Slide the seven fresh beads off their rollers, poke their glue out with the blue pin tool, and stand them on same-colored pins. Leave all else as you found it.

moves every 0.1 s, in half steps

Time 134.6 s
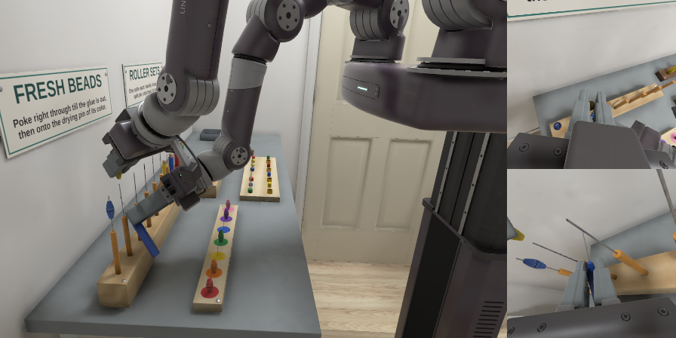C519 R446574382423545454485557581013e510483421 L441548382434563542552498585011e501446359

hold
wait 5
R514498498 L510496499
R536498500 L524494499
R561498505500500504500 L539492506496502500500
R570492513499504512500 L550492517492504499500
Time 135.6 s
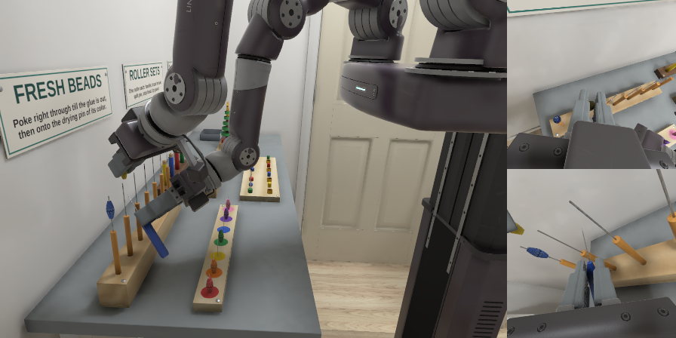C519 R452574382423545455485556581013e513481419 L444548381434563541552498585011e502444359

R562490517498508522500 L554494536481508496500
R545488523499512530500 L552498553473512495500
R535488526502514536500 L549502561469516493500
R531486525500514538500 L549504563469516493500
R533486525500514540500 L549502561467516494500
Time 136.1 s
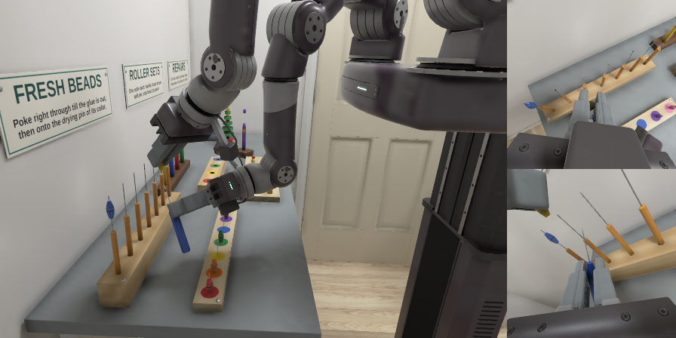C519 R464572388410523463479552583013e521490414 L457548394441574532561515578011e508438373

R533486525500514538500 L549502559467516494500
R531486523502514534500 L544506550473514493500
R524486517501510526500 L534510535479510494500
R513490511500506516500 L520512516488506497500
R505494506 L508514501
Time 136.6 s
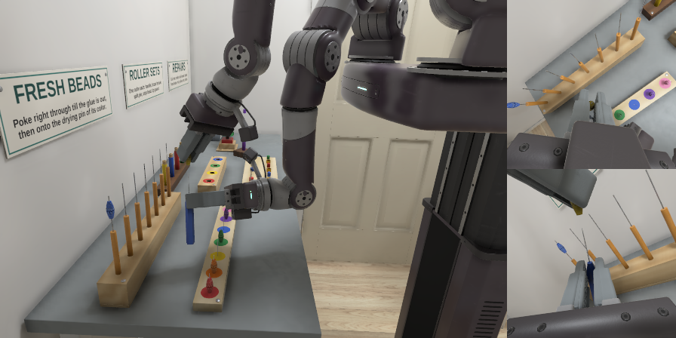C519 R471569393404499472475545586013e528500411 L467550405448583521570527566011e513435387

hold
hold
L502498500
hold
hold
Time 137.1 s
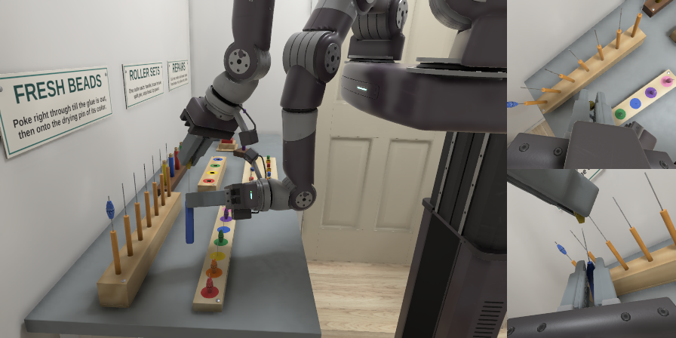C519 R470568393404499472475545586013e528501411 L467551404448583521570527566011e513436387

hold
R502498502
R502498504
hold
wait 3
L504500500500502502500
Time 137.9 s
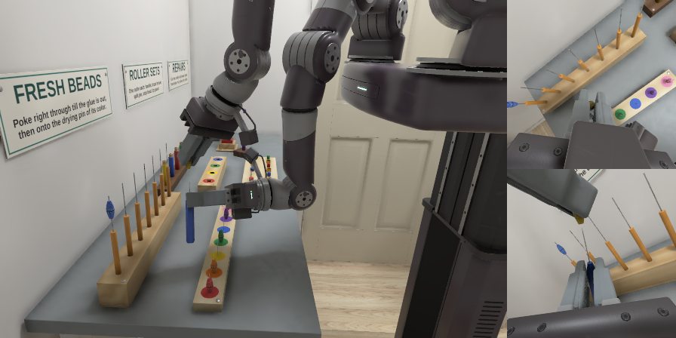C519 R471568393404499472475545586013e528500411 L467551404448583521570527566011e513436387

L506502499
L506502499498500502500
L504502500498500502500
L502502500
L502504500
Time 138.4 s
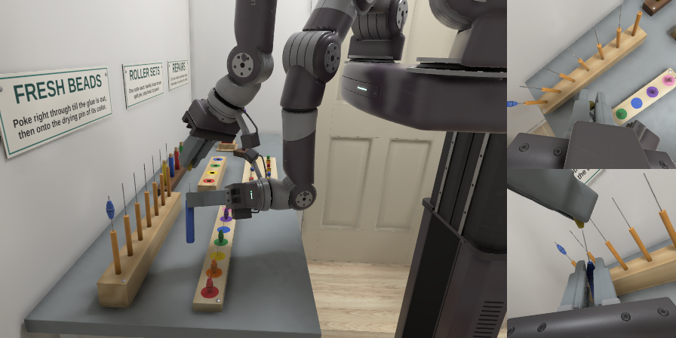C519 R471568393404499472475545586013e528500411 L467552404447582521570529566011e512437387

L502504498
hold
L504502498
L504502500
hold
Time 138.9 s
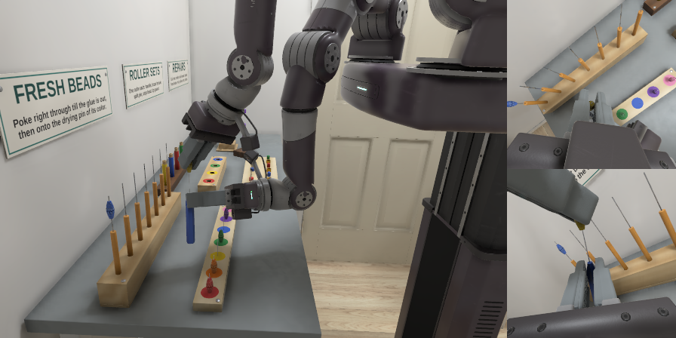C519 R471569393404499472475545586013e528501411 L467553404446582521570529565011e512438387

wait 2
L502500500
hold
L502500500
L502502500
hold
L504502500
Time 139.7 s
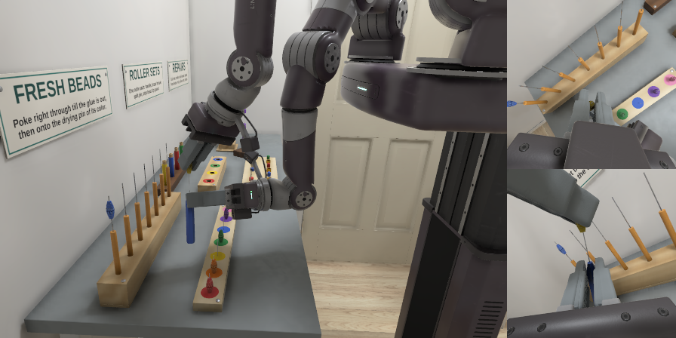C519 R471569393404499472475545586013e528501411 L467553403447582521570529565011e512438387

hold
L504502500
hold
L502502500
hold
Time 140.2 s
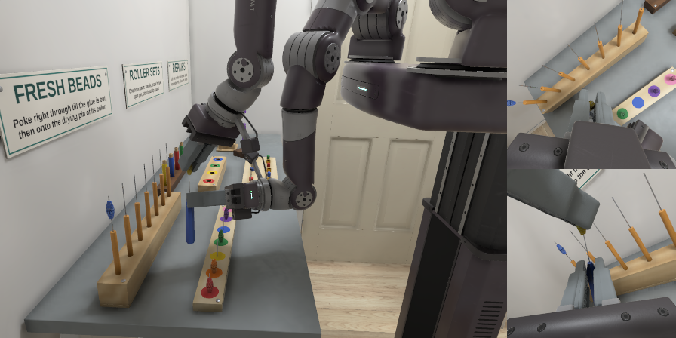C519 R471569393404499472475545586013e528501411 L468554403447582521570529565011e511439387

L502502500
hold
L504502498
hold
hold
L502502500
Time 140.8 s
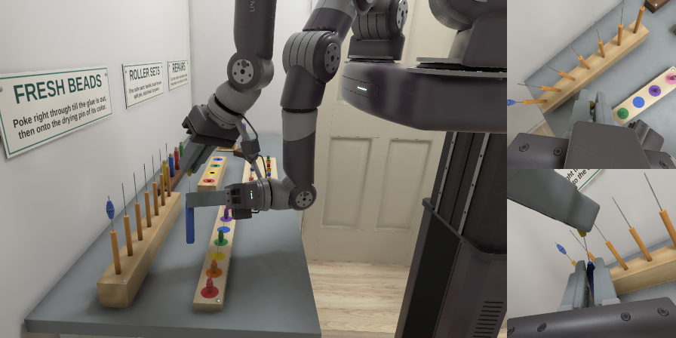C519 R471568393404499472475545586013e528501411 L468554403446582521570529566011e511439387

L502502500
L502502500
hold
L504502500
hold
L502502500
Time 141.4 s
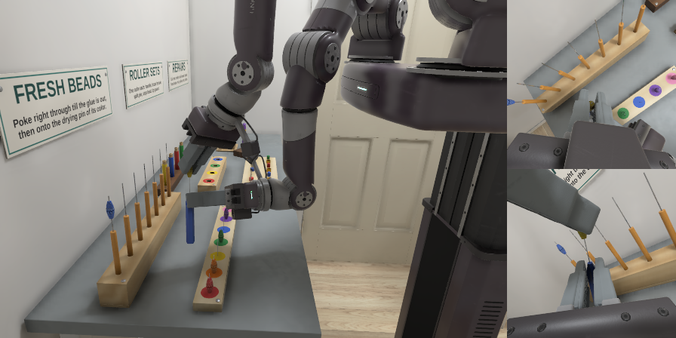C519 R471569393404499472475545586013e528501411 L468555403446582521570529566011e511440387

L502502500
hold
L502502500
hold
hold
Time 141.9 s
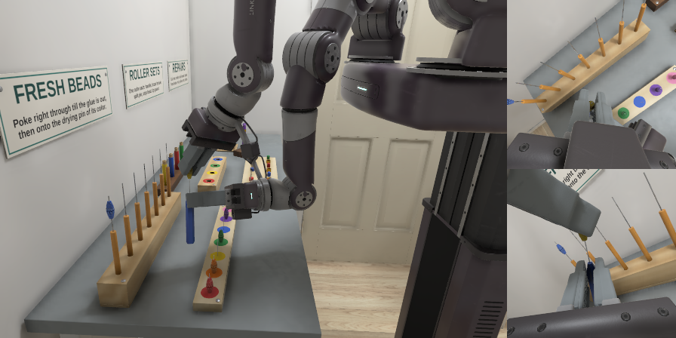C519 R471569393404499472475545586013e528501411 L468556402447582521570529566011e510440386

L502500500
L502502500
hold
L504502500
hold
hold
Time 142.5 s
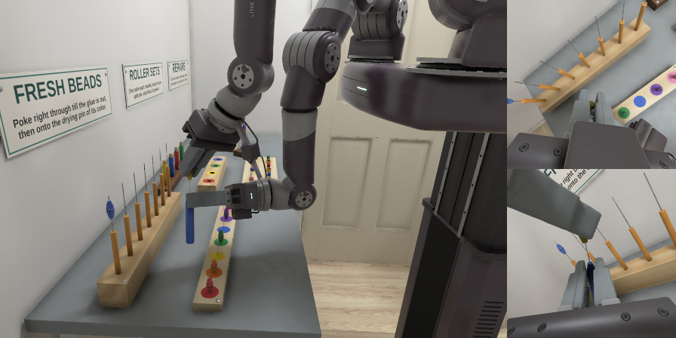C519 R471569393404499472475545586013e528501411 L468556402447582521570529566011e510441386

L502502500
hold
hold
L502500500
L502502500
L502502500
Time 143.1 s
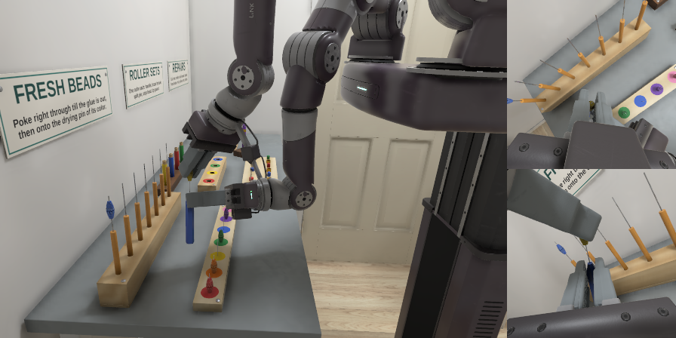C519 R471569393404499472475545586013e528500411 L468557402447582521570529566011e510441386

L502502500
hold
L502502500
hold
L504502498
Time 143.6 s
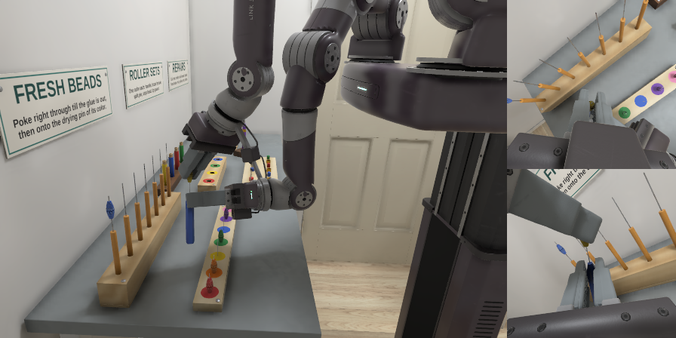C519 R471569393404499472475545586013e528501411 L468557402447582521570529565011e510442386

hold
hold
L502502500
L502502500
L502502500
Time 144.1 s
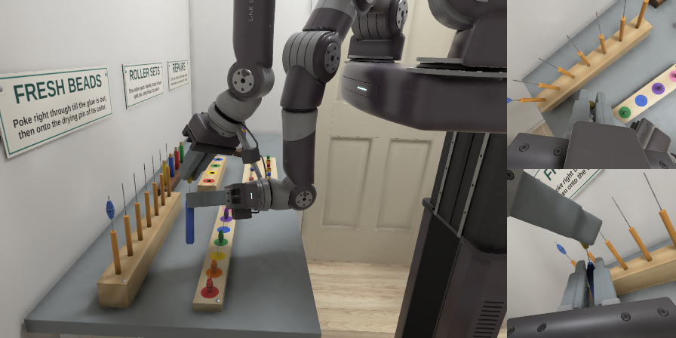C519 R471569393404499472475545586013e528501411 L468558401447582521570529565011e509442386

hold
L502502500
L504502498
hold
hold
L502502500
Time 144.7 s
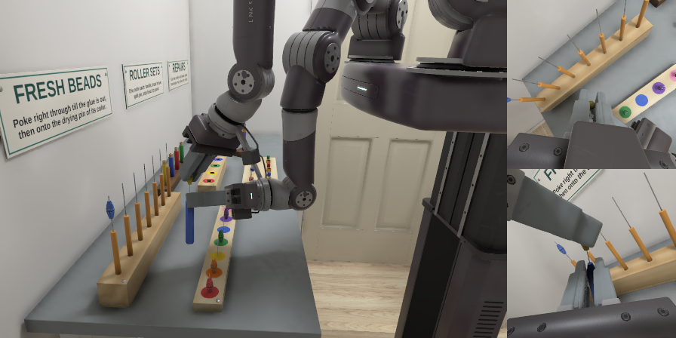C519 R471568393404499472475545586013e528501411 L468558401447582521570529565011e509443386

L502502500
L502502500
hold
L504502498
hold
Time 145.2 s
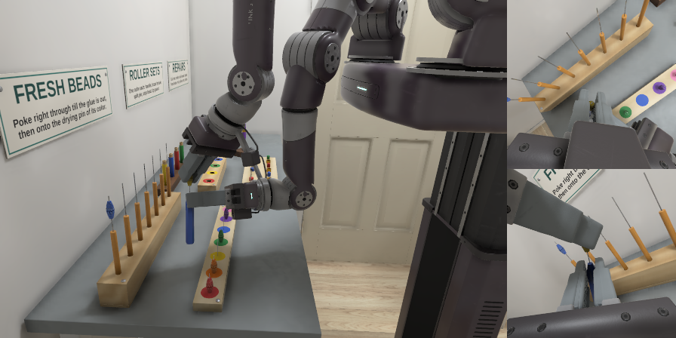C519 R471569393404499472475545586013e528500411 L468559401446582521570529565011e509443386

hold
L502502500
L502504500
L502504498
L502504498
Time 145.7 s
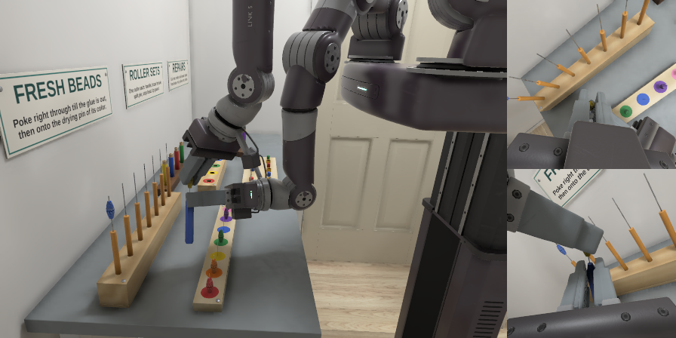C519 R470568393404499472475545586013e528500411 L468560400447582521570529565011e508444386

L502502500
L502500500
hold
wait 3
L503490506
L501480510
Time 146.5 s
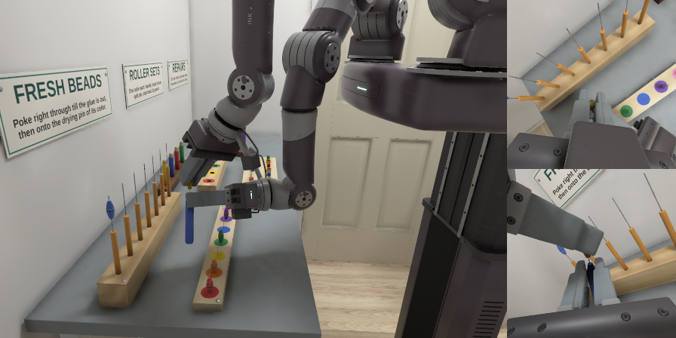C519 R470568393404499472475545586013e528500411 L468560400447582521570529565011e508444386

L502470516
L500462518
L500458522
L500458520
L507458513
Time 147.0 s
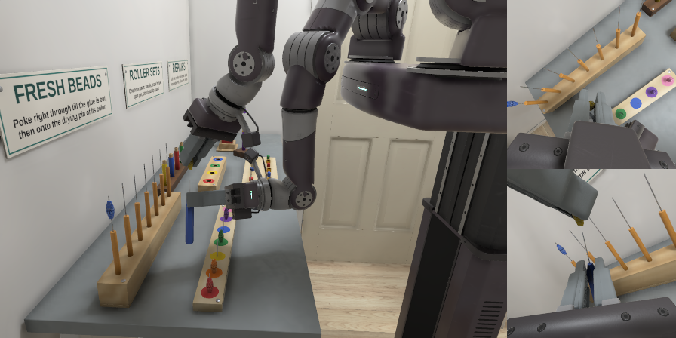C519 R471568393404499472475545586013e528501411 L468551405447582521570529566011e513436387

R501498508 L516462502502500500500
R501500532500502496500 L528484483508496501500
R503500560497506490500 L535510468512494503500
R504502588496508486500 L538538460519492504500
R504502606496510484500 L536556458525488505500
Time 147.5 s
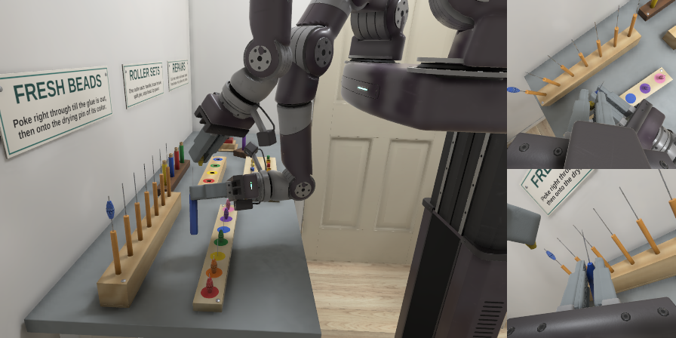C519 R471569404403505475480548586013e524498417 L475550400444579526567524570011e514435383

R503502604496510486500e474488537 L534566464527486507500e444592464
R503500586495508489500e462488558 L529570473527486507500
R504500556 L523582489531486509500
R503500526500502498500 L519592504533484508500
L515588508529486507500
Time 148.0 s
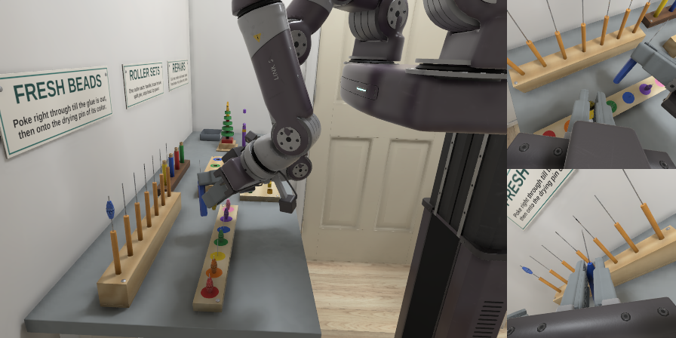C519 R471570423403513480489551585013e517495429 L481570395436567538556507583011e503465376

R502498500500500500500 L513578507521490504500
L507556505510496503500
L502534504
L502516502
hold
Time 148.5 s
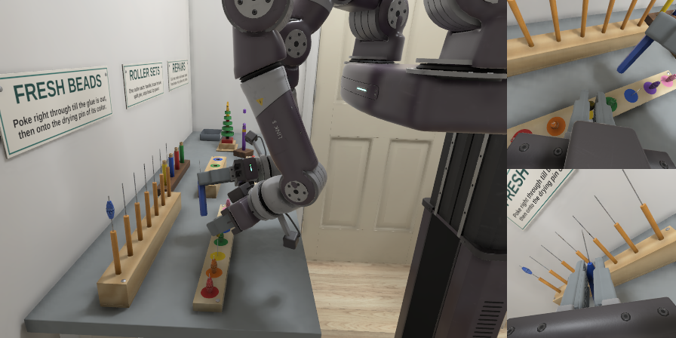C519 R471569423403513480489551585013e516495429 L482584396433561541552500585011e503483375

hold
L500498500
hold
L500500500
L500500498
L500502498502500498500
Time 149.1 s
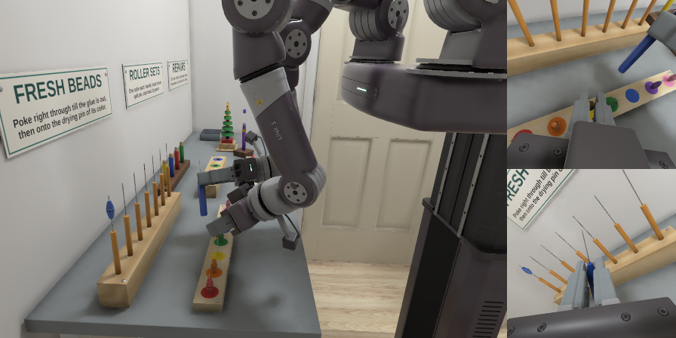C519 R471569423403513480489551585013e516495429 L482584395433561541552500585011e503483375

L500504500
L502506500500500500500
L502508500
L502508502
L502506502
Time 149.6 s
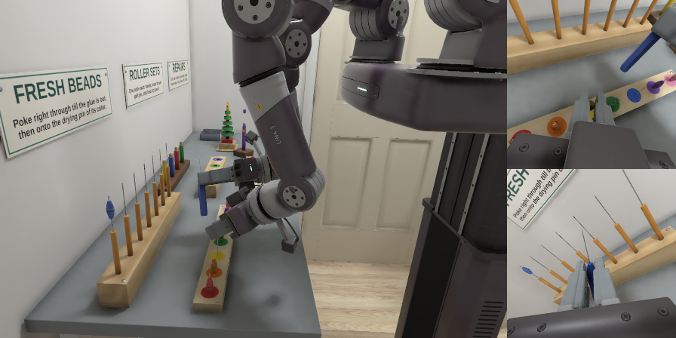C519 R471569423403513480489551585013e516495429 L481586395433561541552500585011e502484374

hold
hold
L502502500
L502498500
hold
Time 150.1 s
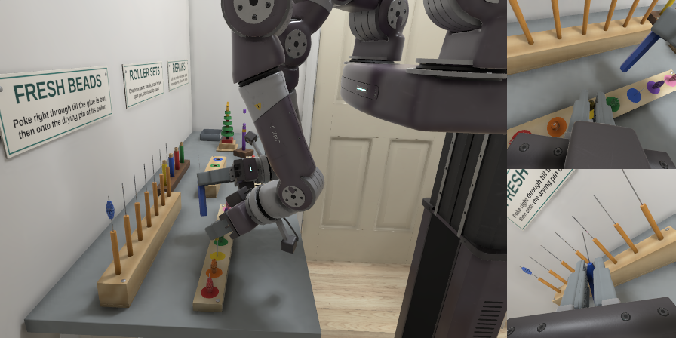C519 R471570423403513480489551585013e516495429 L481586395433562541552499585011e502484374

L504498502
hold
L504500502
L502504500
L502506500
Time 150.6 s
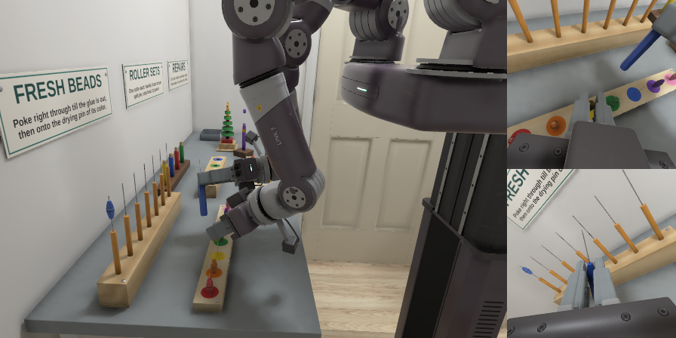C519 R471569423403513480489551585013e516495429 L482586395433562541552499585011e503485374

hold
hold
hold
L502510500
L502524500
L502534500
